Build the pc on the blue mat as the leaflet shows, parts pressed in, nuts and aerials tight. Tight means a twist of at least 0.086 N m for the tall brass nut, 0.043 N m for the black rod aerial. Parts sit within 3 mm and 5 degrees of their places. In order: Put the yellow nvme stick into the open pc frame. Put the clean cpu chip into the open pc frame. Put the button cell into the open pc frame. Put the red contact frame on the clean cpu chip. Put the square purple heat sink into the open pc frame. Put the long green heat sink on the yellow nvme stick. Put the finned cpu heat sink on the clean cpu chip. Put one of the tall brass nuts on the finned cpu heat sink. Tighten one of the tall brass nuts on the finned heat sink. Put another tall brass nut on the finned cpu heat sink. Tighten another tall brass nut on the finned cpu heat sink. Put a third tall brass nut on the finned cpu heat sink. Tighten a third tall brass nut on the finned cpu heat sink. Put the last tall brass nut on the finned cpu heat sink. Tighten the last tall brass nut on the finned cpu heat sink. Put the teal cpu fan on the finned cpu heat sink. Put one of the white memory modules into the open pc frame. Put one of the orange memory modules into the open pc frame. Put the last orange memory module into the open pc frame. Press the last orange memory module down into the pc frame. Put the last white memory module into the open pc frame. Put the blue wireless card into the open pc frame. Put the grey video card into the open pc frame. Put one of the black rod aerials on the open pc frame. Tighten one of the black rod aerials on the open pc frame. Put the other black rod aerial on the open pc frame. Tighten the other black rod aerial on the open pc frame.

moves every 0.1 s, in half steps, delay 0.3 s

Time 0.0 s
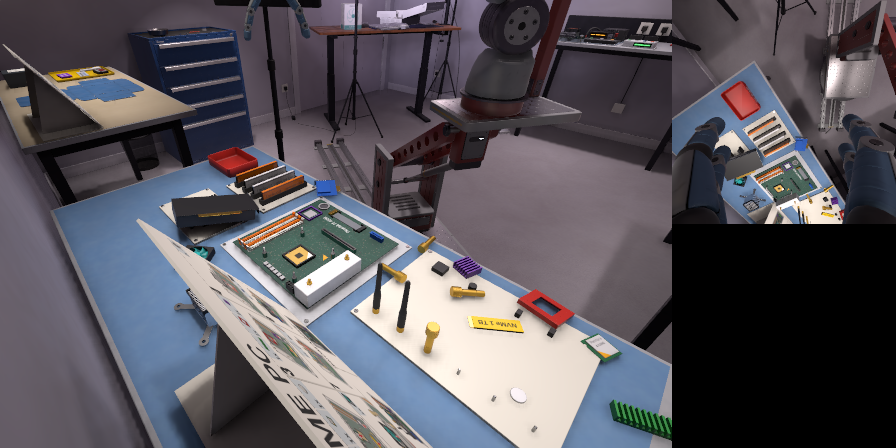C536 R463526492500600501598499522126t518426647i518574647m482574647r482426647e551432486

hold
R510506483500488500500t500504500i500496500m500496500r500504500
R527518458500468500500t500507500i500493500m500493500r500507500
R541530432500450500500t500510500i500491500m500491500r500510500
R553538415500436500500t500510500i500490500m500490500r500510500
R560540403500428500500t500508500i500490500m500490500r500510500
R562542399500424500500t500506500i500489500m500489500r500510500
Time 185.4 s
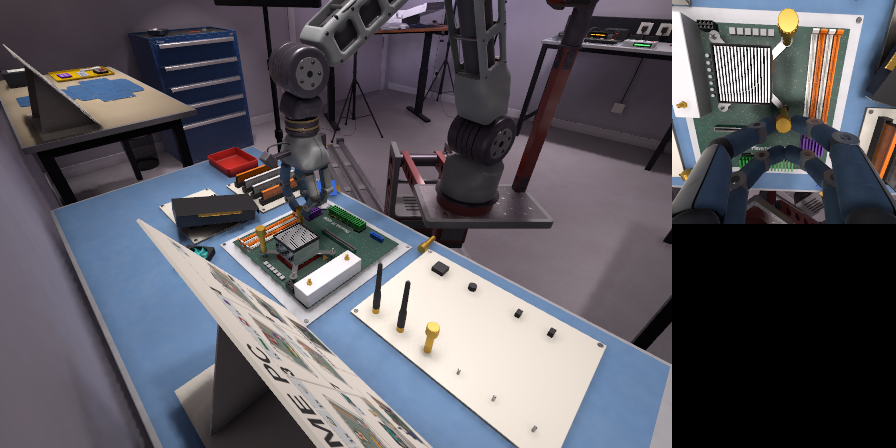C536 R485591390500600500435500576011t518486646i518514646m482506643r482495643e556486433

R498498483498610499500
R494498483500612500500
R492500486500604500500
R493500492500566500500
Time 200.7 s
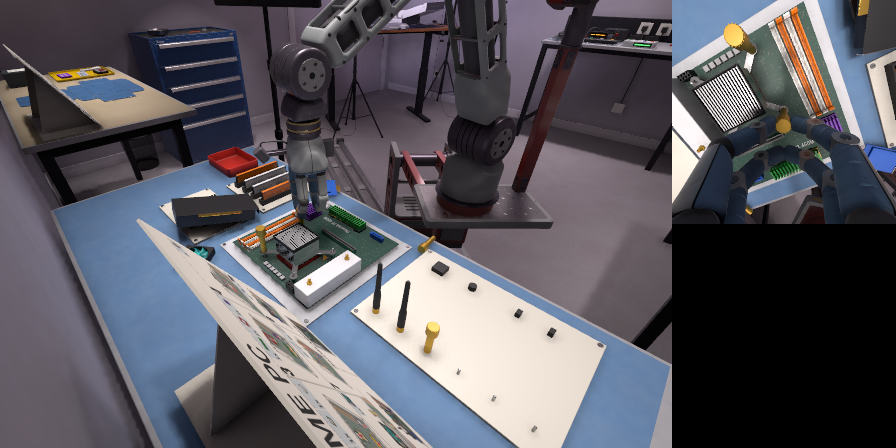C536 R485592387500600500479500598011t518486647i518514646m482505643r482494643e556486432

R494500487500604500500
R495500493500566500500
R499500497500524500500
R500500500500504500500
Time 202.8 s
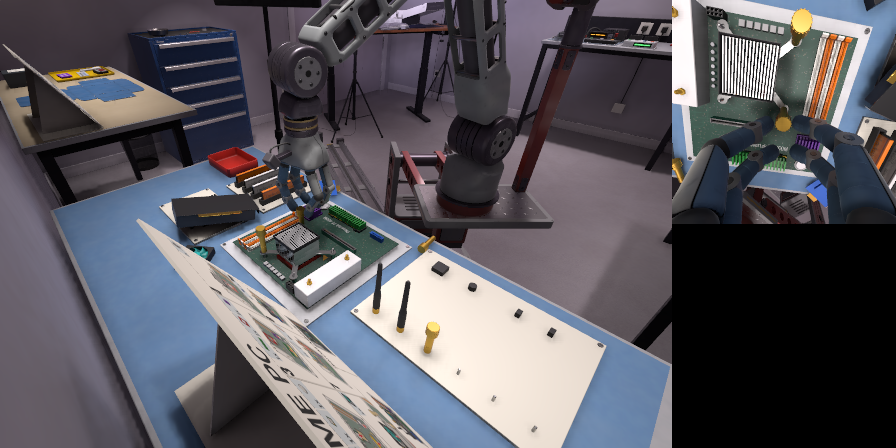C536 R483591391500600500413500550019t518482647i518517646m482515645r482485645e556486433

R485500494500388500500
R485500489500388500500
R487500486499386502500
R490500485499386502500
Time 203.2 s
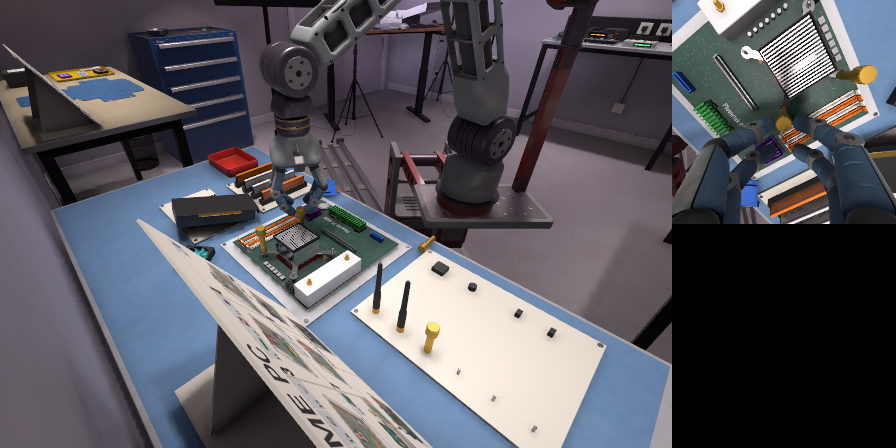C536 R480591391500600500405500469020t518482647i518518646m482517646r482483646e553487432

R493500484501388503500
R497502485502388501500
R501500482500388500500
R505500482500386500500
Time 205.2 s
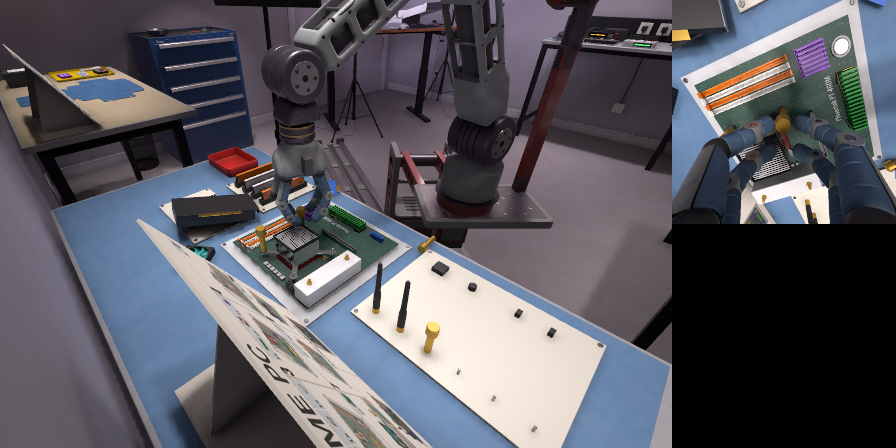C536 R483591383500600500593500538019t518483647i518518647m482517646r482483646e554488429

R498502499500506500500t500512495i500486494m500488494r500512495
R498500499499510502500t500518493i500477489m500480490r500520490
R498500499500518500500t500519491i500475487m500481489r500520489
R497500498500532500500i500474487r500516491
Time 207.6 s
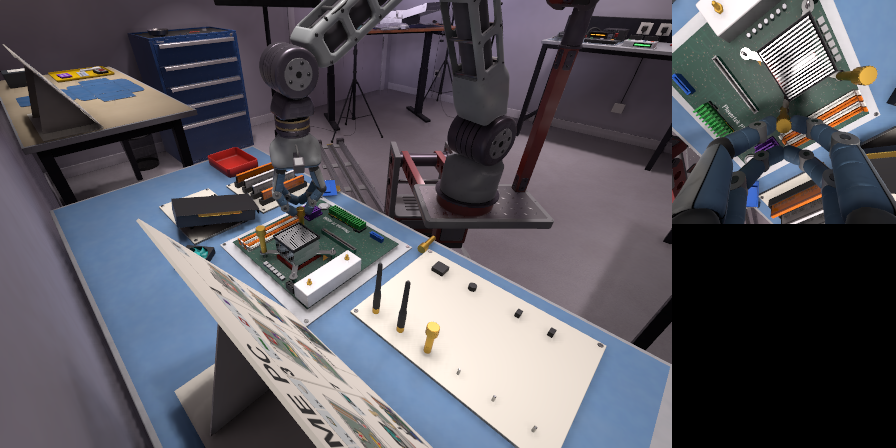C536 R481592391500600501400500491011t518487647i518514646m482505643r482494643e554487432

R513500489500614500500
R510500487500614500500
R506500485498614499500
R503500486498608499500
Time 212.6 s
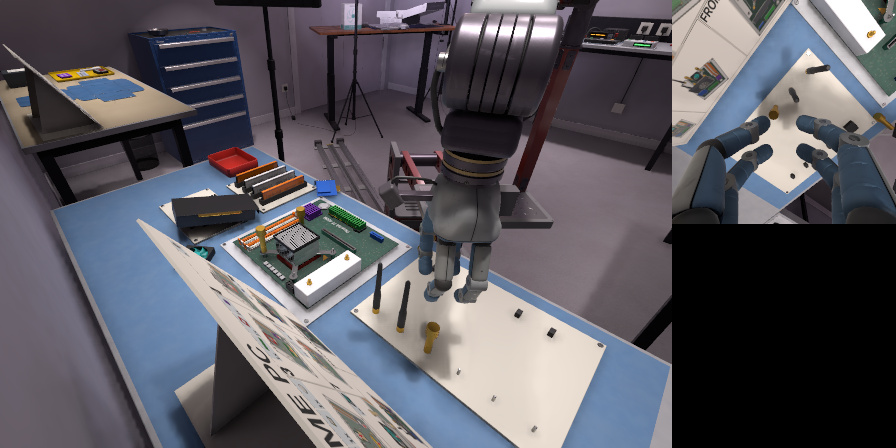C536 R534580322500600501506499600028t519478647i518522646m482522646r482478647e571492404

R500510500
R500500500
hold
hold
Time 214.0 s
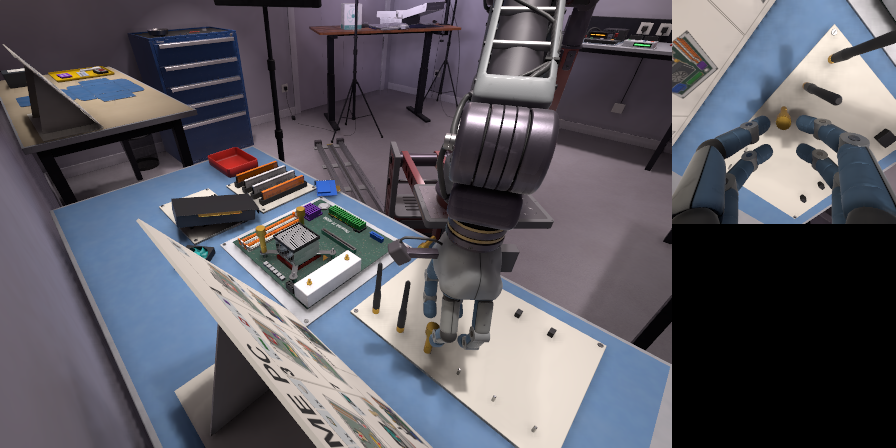C536 R536595319500600500506500600028t519478647i518522646m482522646r482478647e570496399

hold
Rt500502500i500499500m500499500r500502500
Rt500505500i500496500m500495500r500505500
Rt500508500i500492500m500492500r500508500
Rt500505500i500490500m500490500r500505500
Rt500505500i500496500m500495500r500505500
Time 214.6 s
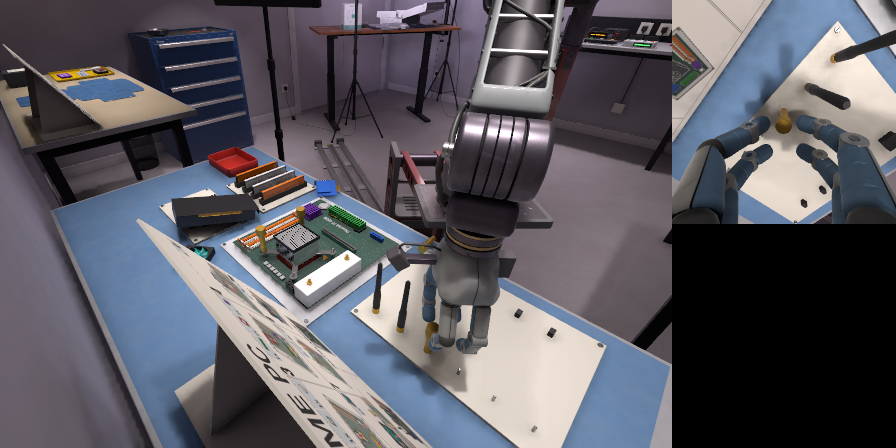C536 R536597319500600500506500600027t519478647i518521646m482522646r482479647e570496398

Rt500501500i500499500m500499500r500501500
Rt500506497i500494497m500495497r500507497
Rt500510495i500486494m500488494r500513494
Rt500513495i500482492m500484493r500516493
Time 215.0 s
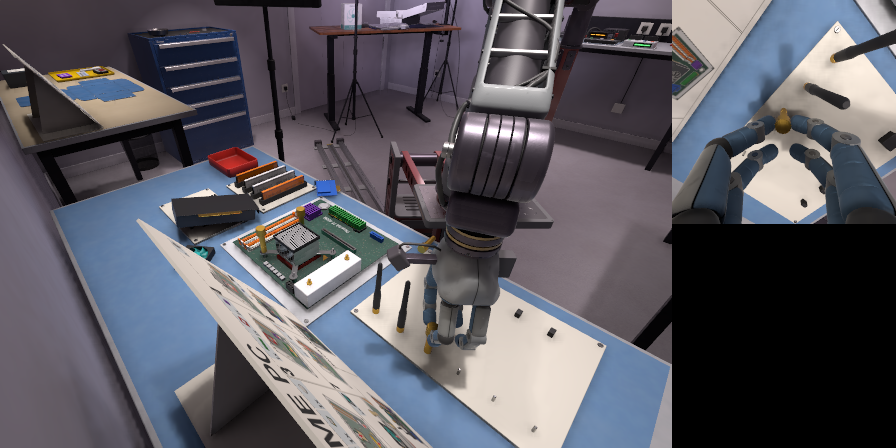C536 R536597319500600500506500600014t519484647i518515647m482513647r482485647e570496398

Rt500511495m500489495
Rt500512495i500482492m500491496
hold
hold
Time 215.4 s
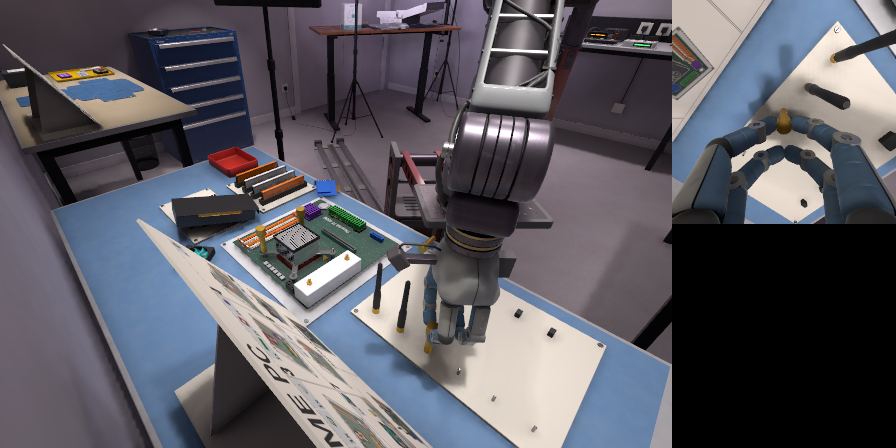C536 R536597319500600500506500600012t519487646i518514646m482506643r482494643e570496398

R500468500
R500432500
R501400498
R500392500500494500500
R498406503500462500500
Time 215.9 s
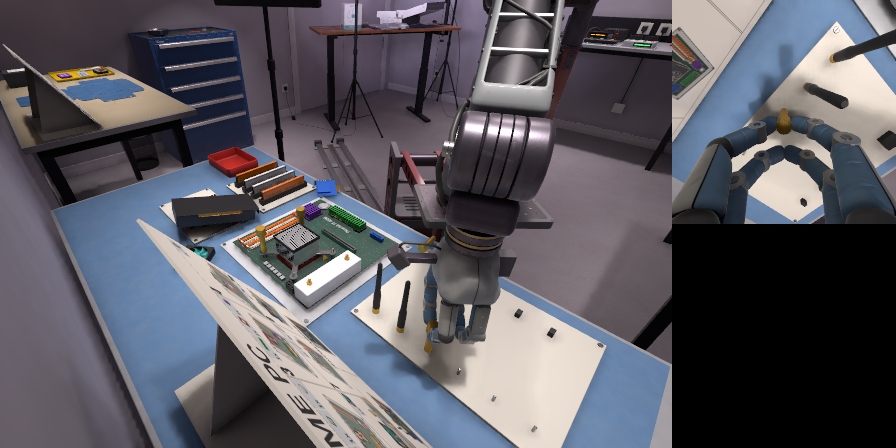C536 R536595319500600500506500600011t519487646i518514646m482506643r482494643e570496399

R494436506500428500500
R489462512500408500500
R483478522500402500500
R475488532502398501500
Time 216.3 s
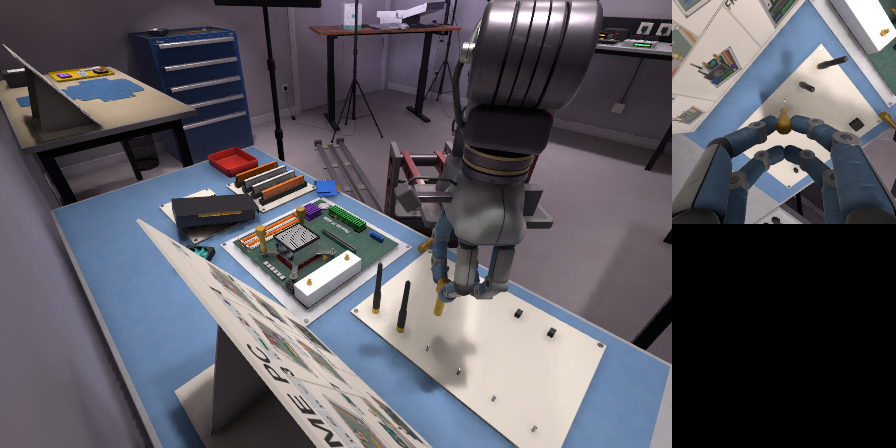C536 R535574319499600499494501600011t519487646i518514646m482506643r482494643e572492404

R469494538501398503500
R467500541500398500500
R467500541500398500500
R466500540500398500500
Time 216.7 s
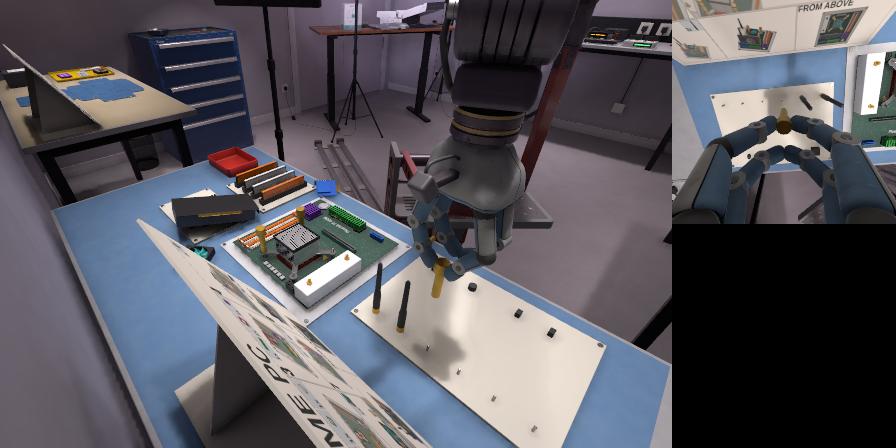C536 R532568324500600500431500572011t519487646i518514646m482506643r482494643e572490408

R466500540499398502500
R467500541499398502500
R467498541501398503500
R467500541502398501500
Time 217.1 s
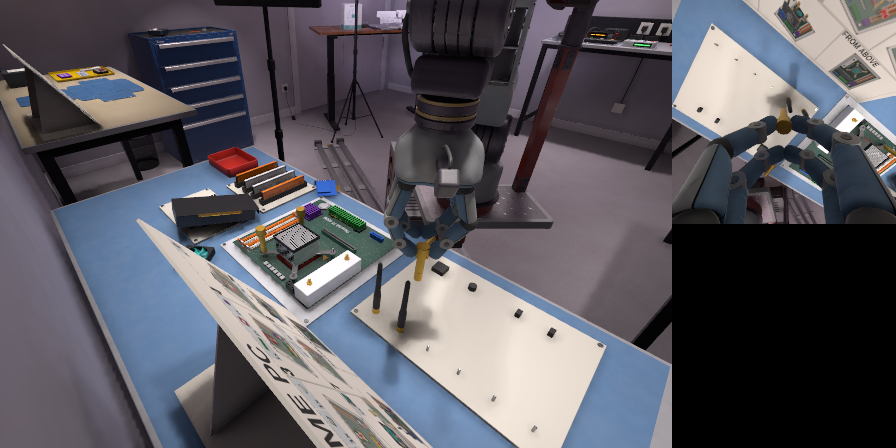C536 R525568333500600500400500505011t519487646i518514646m482506643r482494643e570488413

R467500541500398500500
R467500541500398500500
R466498540501398503500
R466500540501398503500
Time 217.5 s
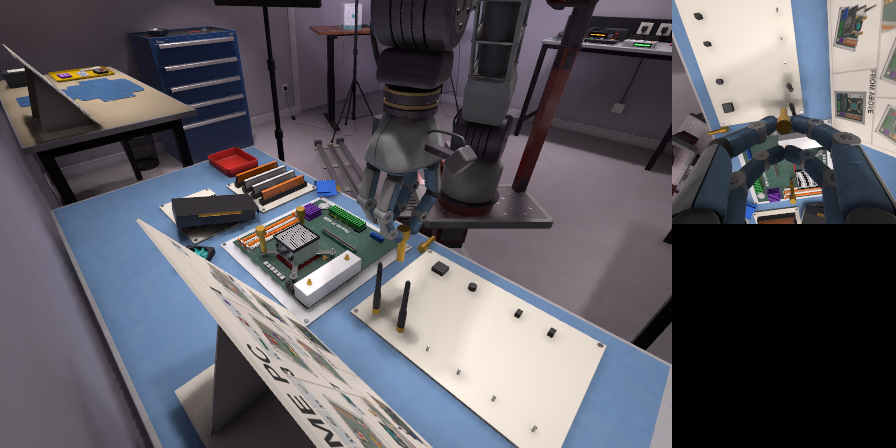C536 R518568341500600500424500435011t519487646i518514646m482506643r482494643e569486418

R466500543500398500500
R467500541500398500500
R468502539502398501500
R471510534501398503500
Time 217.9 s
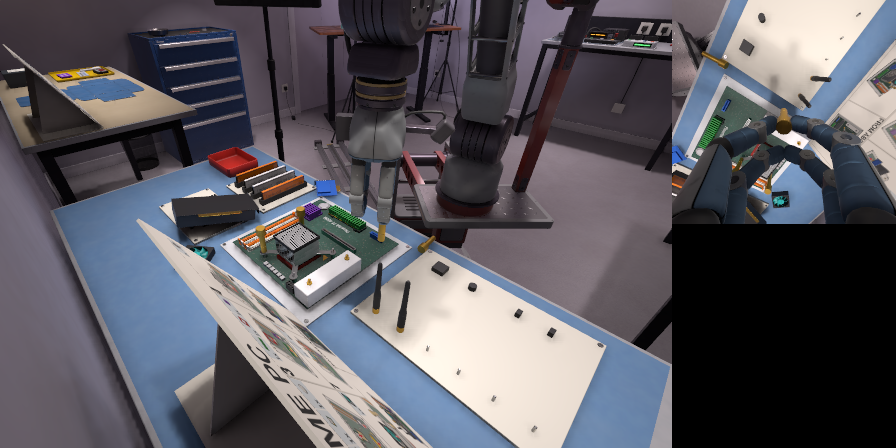C536 R511568350499600500489500401011t519487646i518514646m482506643r482494643e568485422

R476518530501398503500
R482528524502398501500
R486538517502398501500
R490544513500398500500
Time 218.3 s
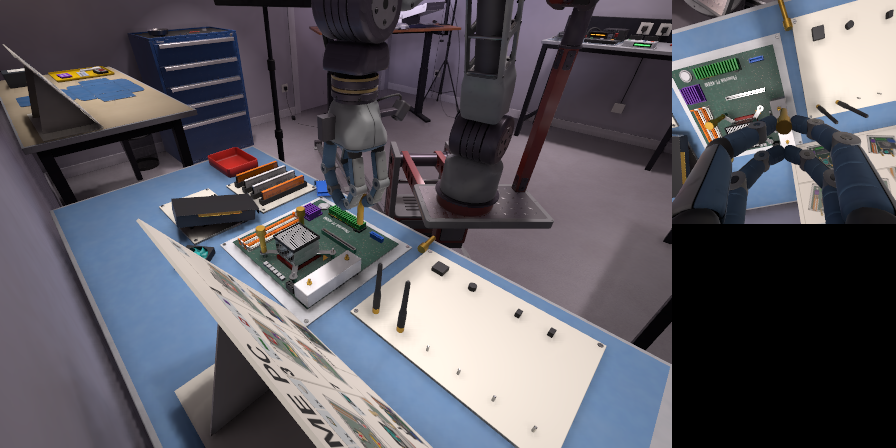C536 R504569359500600500560500420011t519487646i518514646m482506643r482494643e566484426

R491544511500398500500
R492542509500406500500
R492540509499416502500
R492536509499440502500
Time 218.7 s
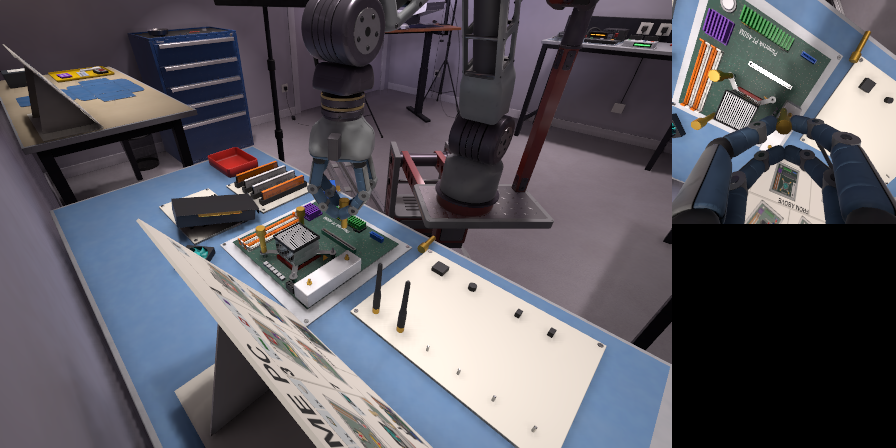C536 R501576363500600500598500482011t519487646i518514646m482506643r482494643e564485426

R495532509502464501500
R497520505502484501500
hold
hold
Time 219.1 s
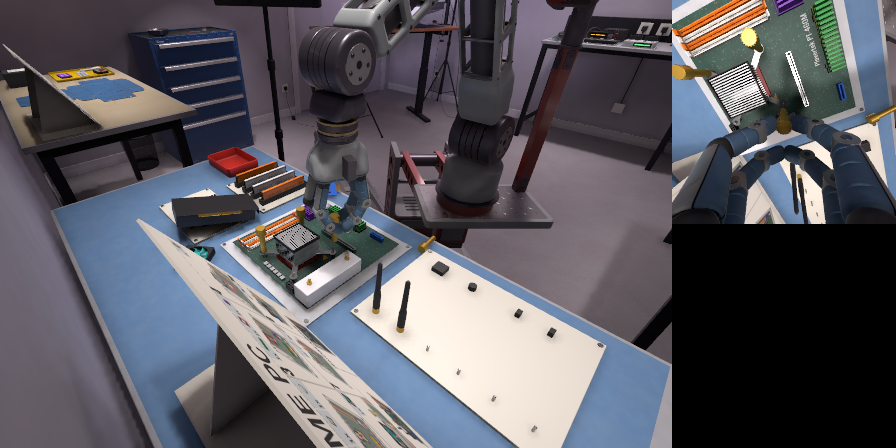C536 R499585365500600500591500541011t519487646i518514646m482506643r482494643e562486425

R500498500500500500500
hold
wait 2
R501502498
R503504495t500511496
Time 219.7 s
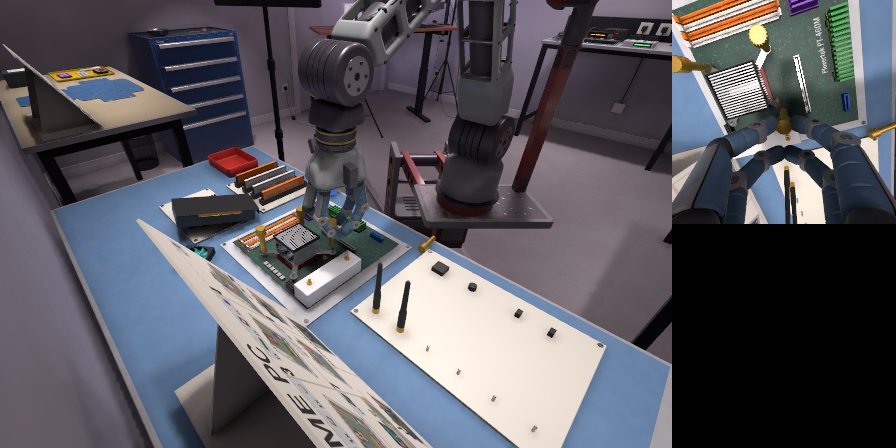C536 R499587366500600500588500548011t519487646i518514646m482506643r482494643e561486424

R503506495
R501506498
R500506500
R500508500
R500512500
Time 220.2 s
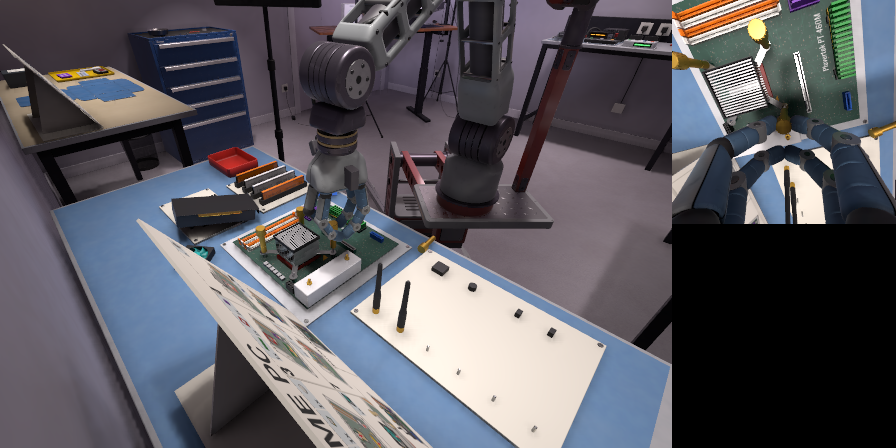C536 R499588365500600500588500548011t519487646i518514646m482506643r482494643e561486424

R500512500
R500498500
R500492500
hold
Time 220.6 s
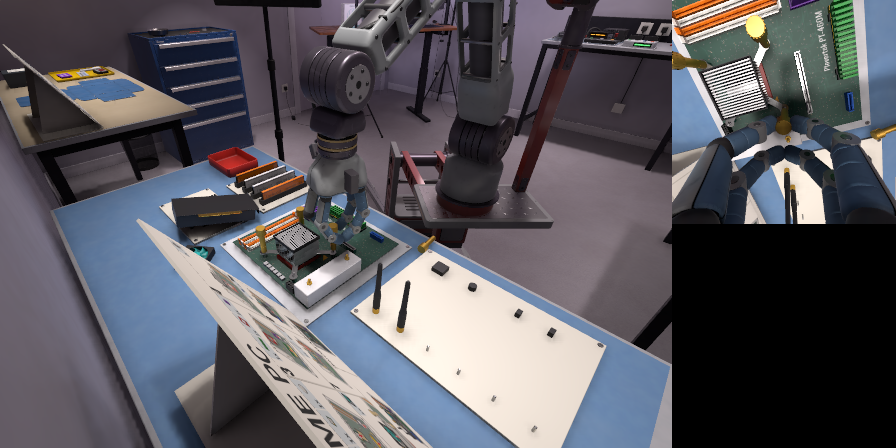C536 R499590365499600500588500547011t519486646i518514646m482506643r482494643e561487423

hold
hold
hold
R500492500498500499500
R500486500
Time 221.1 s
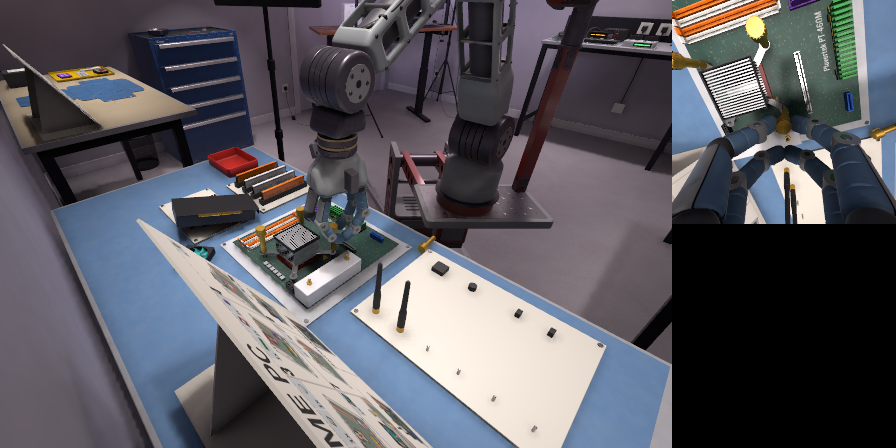C536 R499590365500600500588500547011t519486646i518514645m482506643r482494643e561487423

R500488500
hold
hold
hold
hold
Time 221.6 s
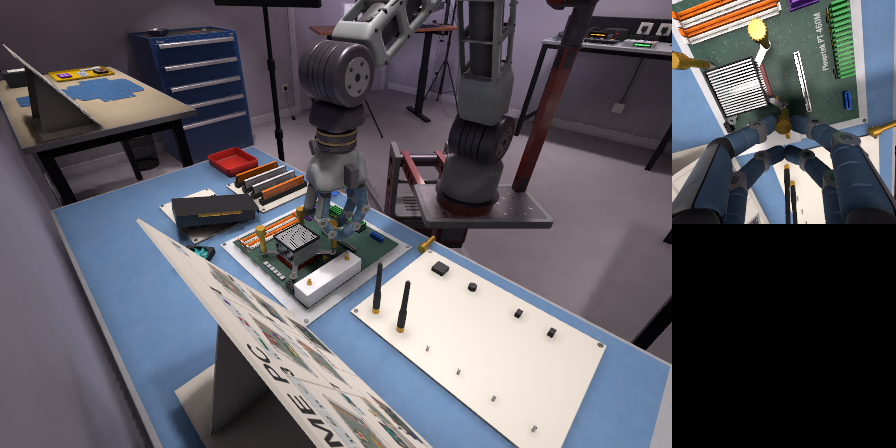C536 R499588365500600500588500547011t519486646i518514646m482506643r482494643e561486424

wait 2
R499502502
R497504505
R496504507
R498504503
R500506500
R500510500
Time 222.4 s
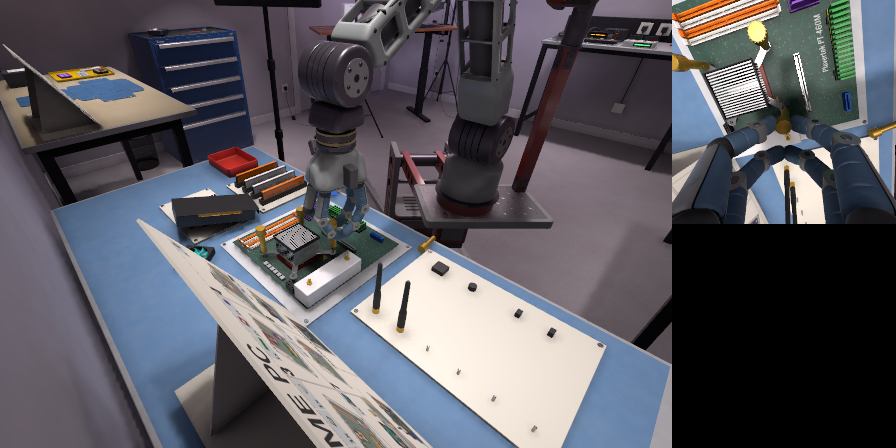C536 R499588366500600500588500547011t519486646i518514646m482506643r482494643e561486424

R500512500
R500512500
R500510500
R500510500
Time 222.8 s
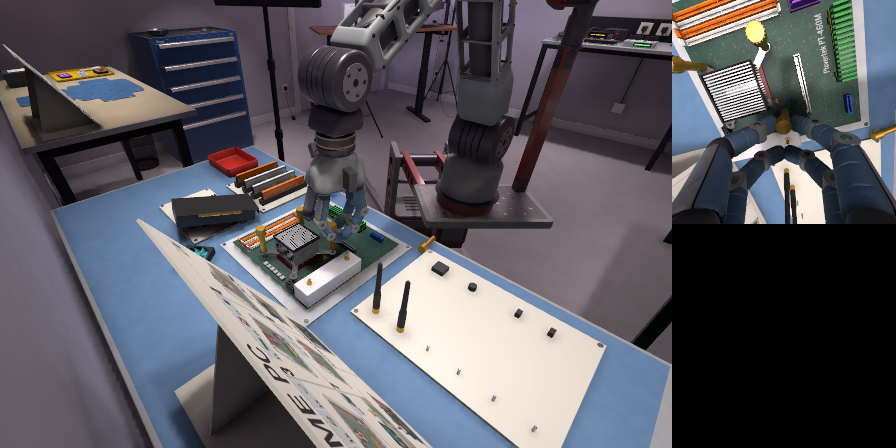C536 R499590366500600500588500547011t519486646i518514646m482506643r482494643e561486424

R500498500
R500498500
hold
hold
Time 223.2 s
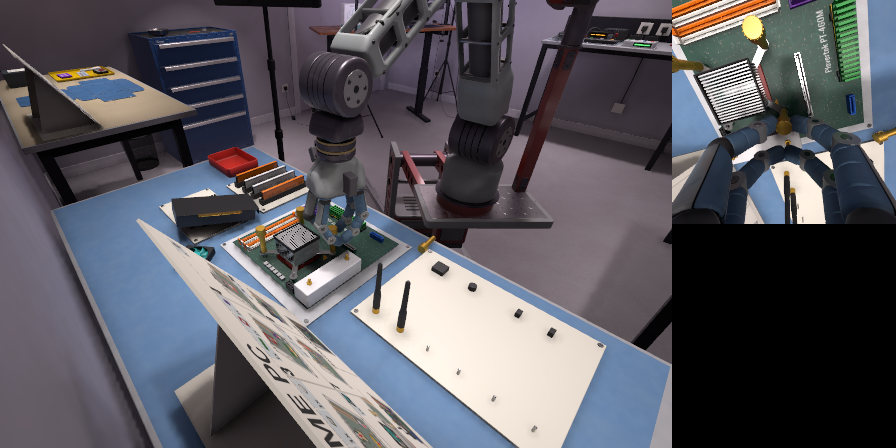C536 R499591366500600500588500547011t519487646i518514646m482506643r482494643e560487424

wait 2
R496500500500514500500
R495500497502536501500
R490500497502566501500
R486500497500594500500
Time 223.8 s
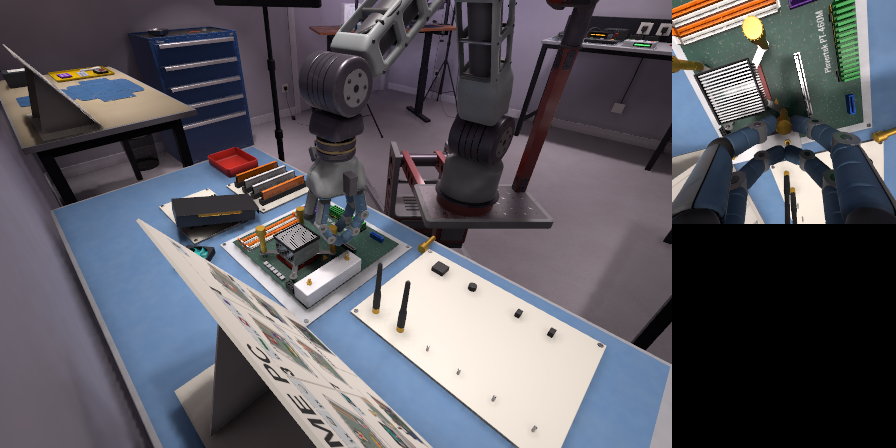C536 R499591366500600500589500547011t519487646i518514646m482506643r482494643e560487424

R482500499498608499500
R482500503499610497500
R483500506501610498500
R483500509500610500500
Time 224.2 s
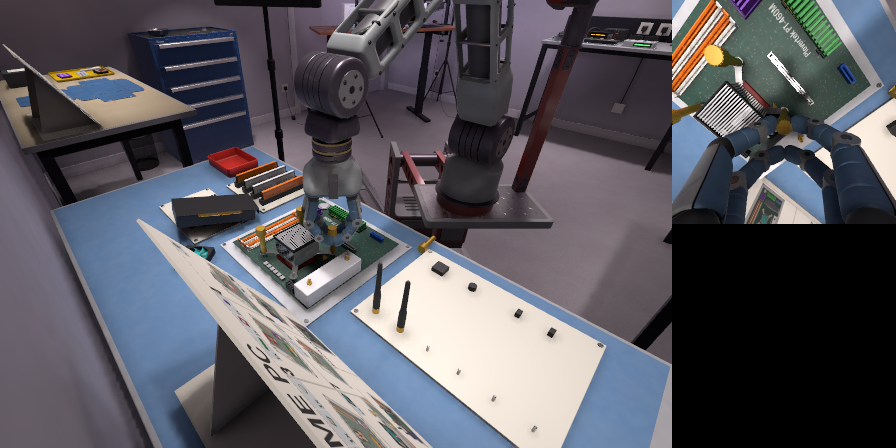C536 R497591365499600500600501494011t519487646i518514646m482506643r482494643e559487423

R487500511500610500500
R490500513500610500500
R492500514500610500500
R494500515500610500500
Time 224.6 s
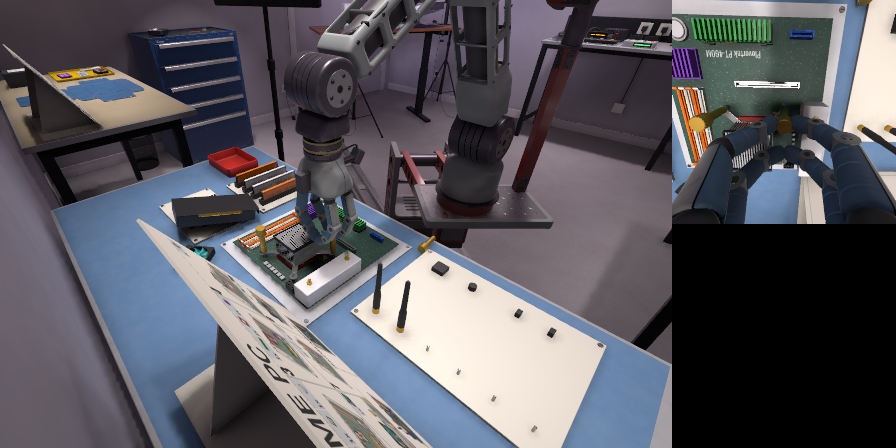C536 R494591367500600500564500423011t519487646i518514646m482506643r482494643e557488423

R497498517500610500500
R500498516499610502500
R504500516499612502500
R508500514500612500500t499512494i501483493
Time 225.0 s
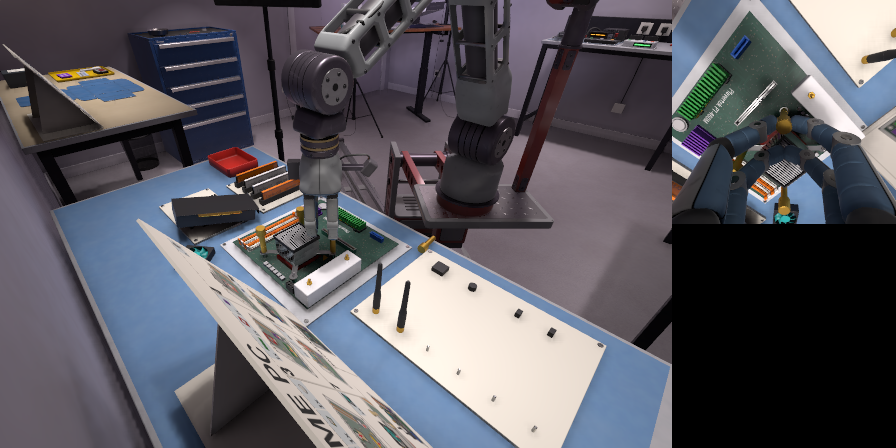C536 R493591370500600501489501401011t519487646i518514646m482506643r482494643e557488424

R509500512500610500500
R511500509500610500500
R512498507500610500500
R514498503500610500500
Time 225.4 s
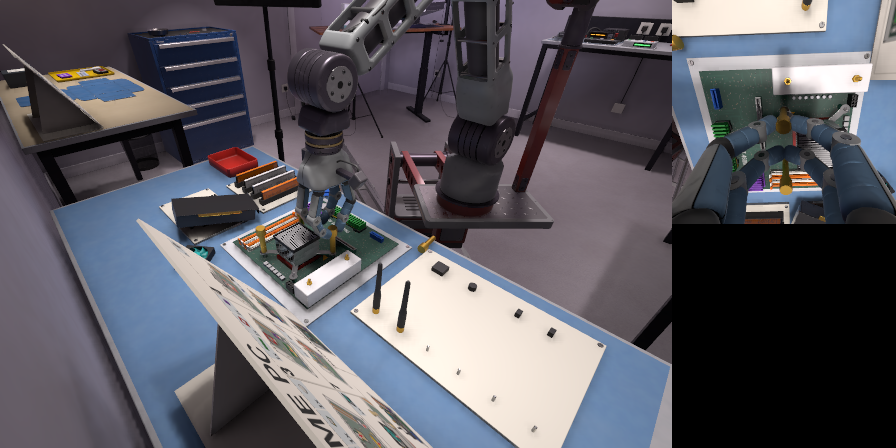C536 R494591373500600500420500440011t519486646i518514646m482506643r482494643e559487426

R516500500500612500500
R515500497498612499500
R513498494498610499500
R512498491500610500500
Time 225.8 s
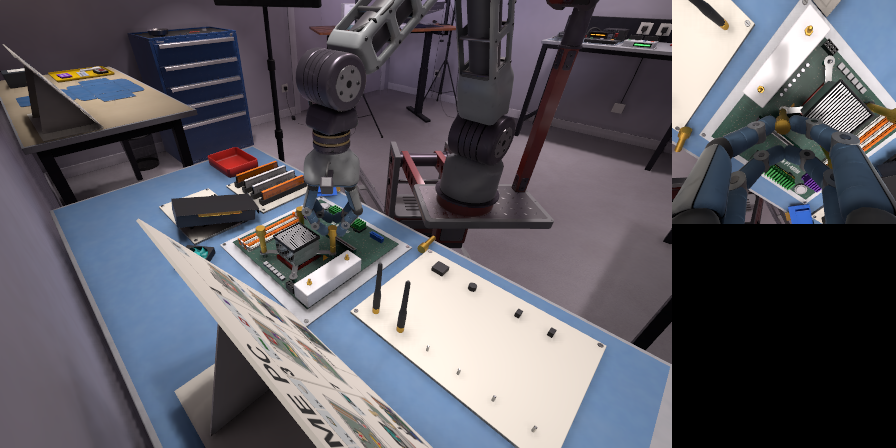C536 R497591374500600501401500517011t518486646i518513646m482506643r482494643e561485427

R509498489500610500500
R507500488500610500500
R504500484500612500500
R500498484500612500500
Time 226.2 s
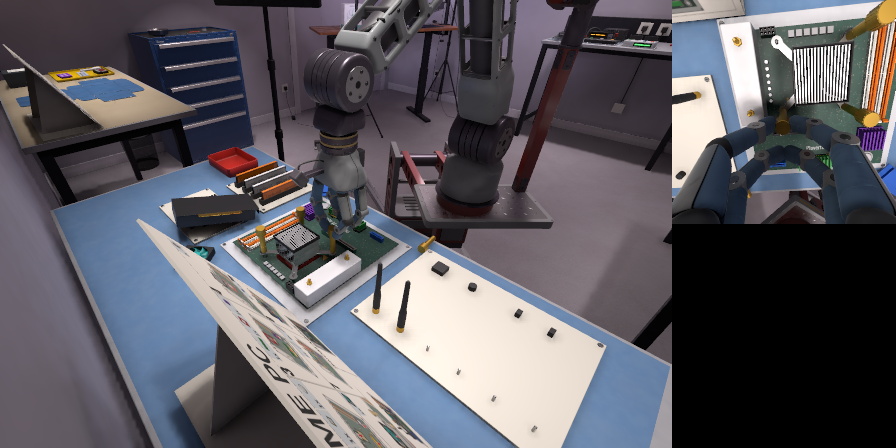C536 R500591372500600500445500583011t518486646i518513646m482506643r482494643e562485427

R497500485500610500500
R495500485500602500500
R496500491500564500500
R498498496498524499500
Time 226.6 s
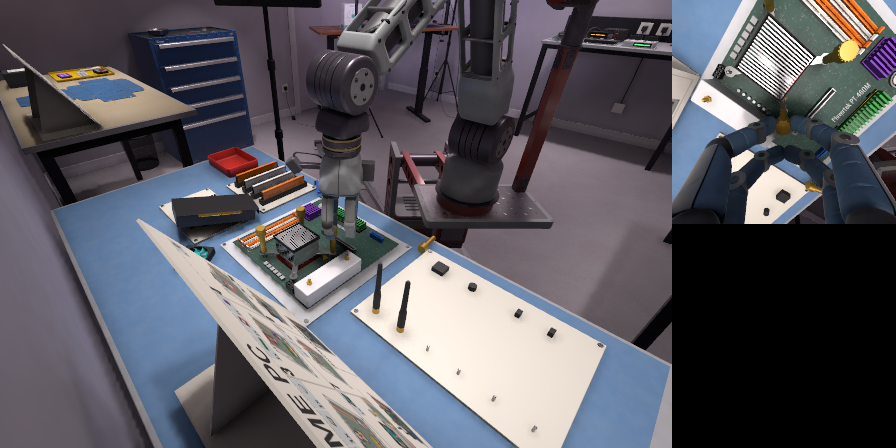C536 R501591369500600500523500597011t518486646i518513646m482506643r482494643e562485426

hold
R498498499500500500500
hold
R500500500t500509496i500487495m500493497r500507497
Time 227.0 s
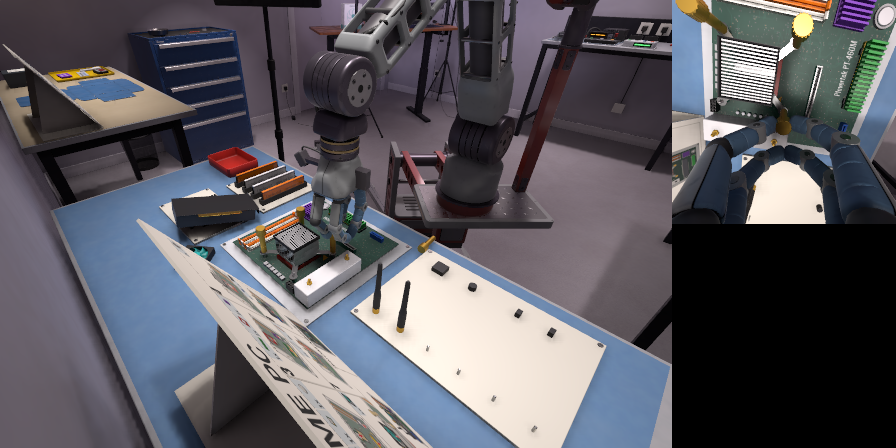C536 R500591367500600500558500581011t518486646i518513646m482506643r482494643e561486424

R500500500500494500500t500503499i500495499m500498499r500502499
R502500501500482500500t500499500i500499500m500501500r500499500
R505500507500446500500i500500499
R506500513499408502500t500499500i500500499m500501500r500499500
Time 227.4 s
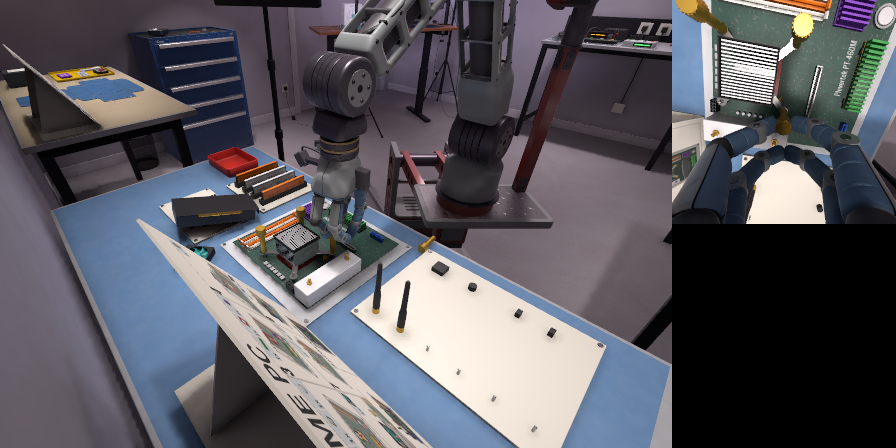C536 R500591367500600500558500581011t518486646i518514646m482506643r482494643e561486424

R504500516499390502500t500499500i500501500
R499500518500388500500t500498500i500501500m500501500r500499500
R495500518502388501500i500501500m500501500r500499500
R493500517500386500500
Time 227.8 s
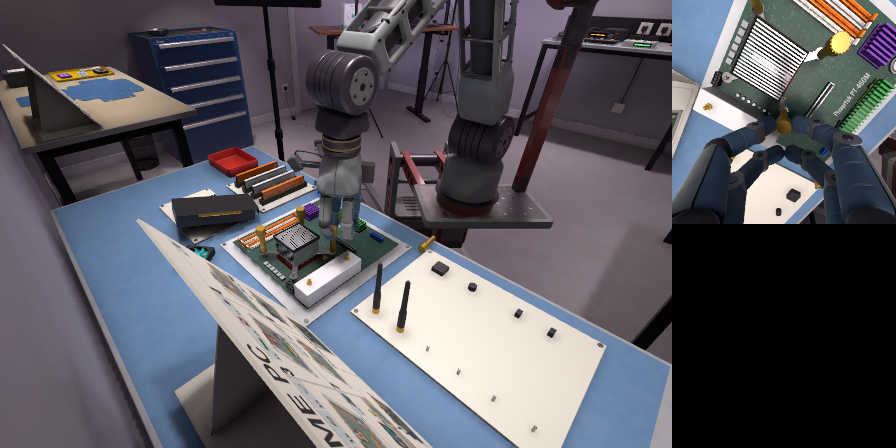C536 R501591369500600500514500599015t518484646i518516646m482508643r482492644e562486425

R491500516500386500500
R487500511500388500500t500501500
R484500507500388500500
R483500506500386500500
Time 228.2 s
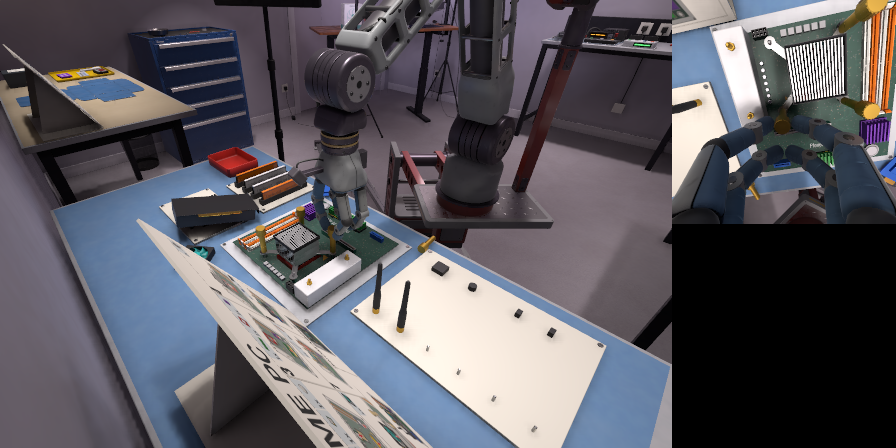C536 R500591372500600500436500577018t518482646i518516646m482509643r482491644e562485427

R483500502499386502500
R483500497499386502500t500501499
R484500496502388501500
R484500491502388501500
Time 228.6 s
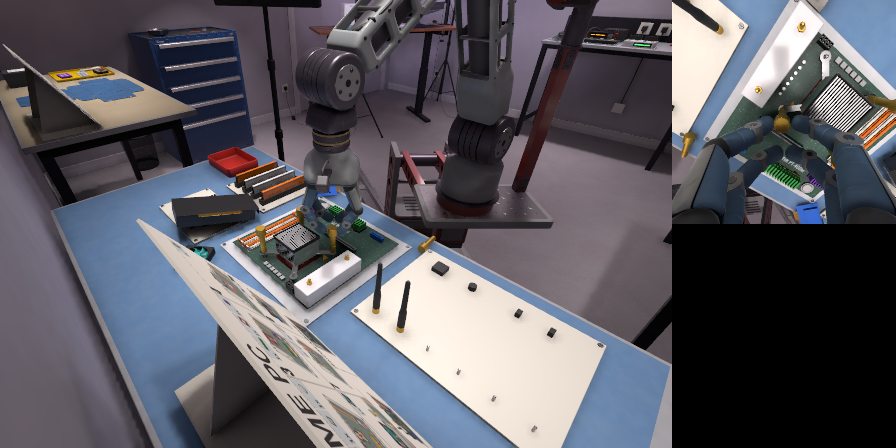C536 R497591374500600500400500504018t518483647i518517646m482509643r482491644e561485427

R486500488500386500500
R490500485500386500500
R493502484500388500500
R498502483500388500500m500505501r500495501
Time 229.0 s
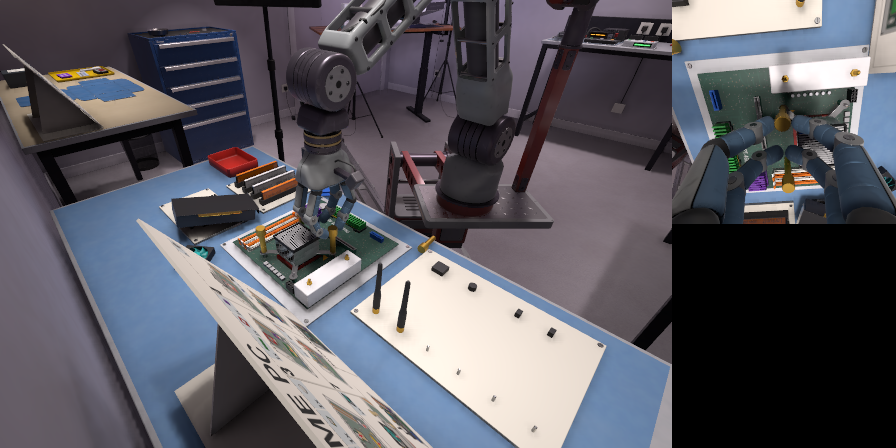C536 R493591373500600500430500428017t518483646i518517646m482509643r482491644e559487426

R501500482499388502500t500500501i500501500m500507502r500493502
R504498481499386502500m500506502
R506500485500386500500t500499501m500504502
R510500487500388500500m500503501r500497501
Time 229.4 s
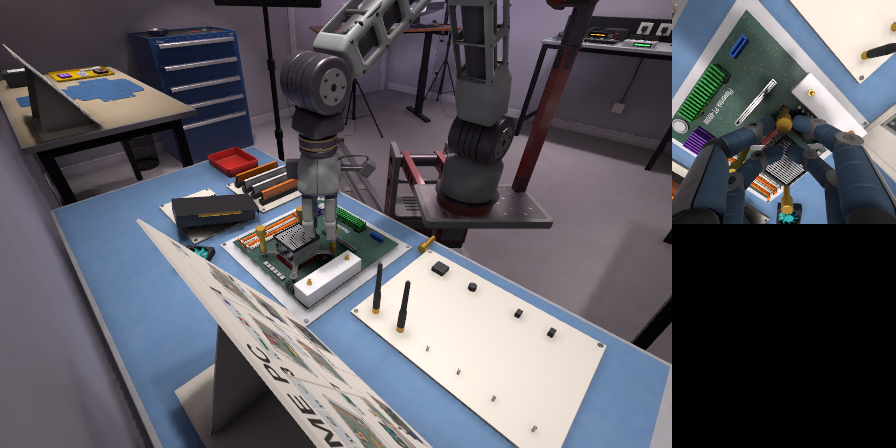C536 R492591369500600500506500400017t518483646i518517646m482511644r482489644e557488424

R513500489500388500500
R517500491500386500500
R516500496500386500500
R517500498499388502500
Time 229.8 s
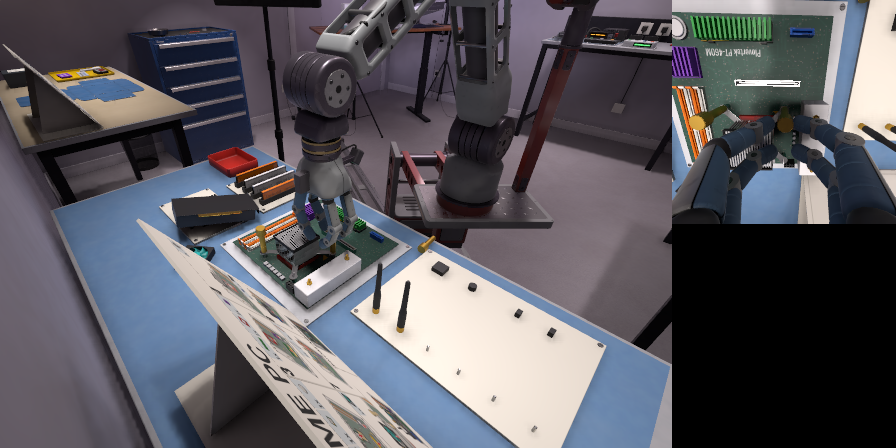C536 R494591366500600500578500438019t518483647i518518646m482516646r482484646e557488422

R517500503499388502500
R516500504500396500500
R510500503500434500500
R503500502500474500500
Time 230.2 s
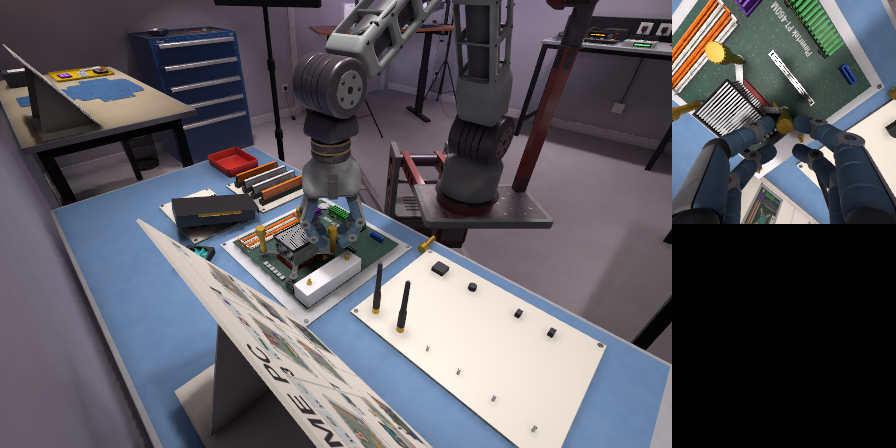C536 R497591365500600500599500516019t518483647i518518646m482517646r482483646e559488423

hold
hold
R500500500500504500500t500502500m500499501r500501501
Rt500505500i500496501m500496501r500504501
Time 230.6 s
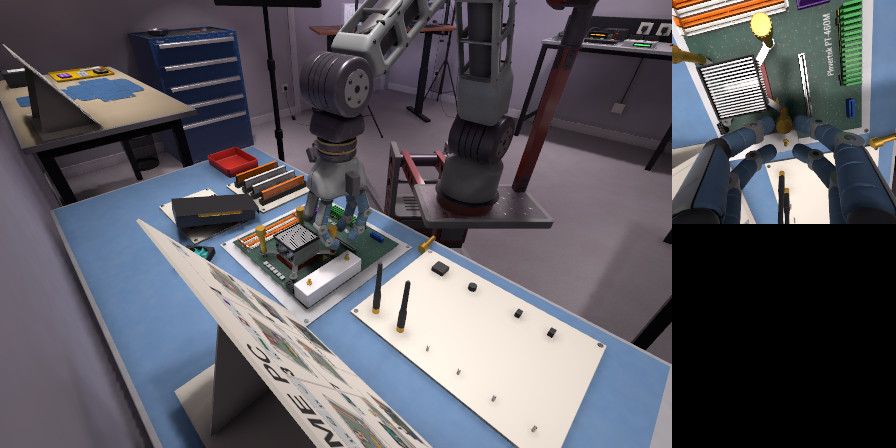C536 R499591366500600500584500554019t518483647i518518646m482517646r482483646e560487423

R501500498500504500500t500505500i500496500
R501500498500504500500t500504500i500495500m500495500r500505500
R498500499500506500500t500503498i500496498m500496498r500504498
R498500499500510500500t500508497i500489496m500490496r500510496
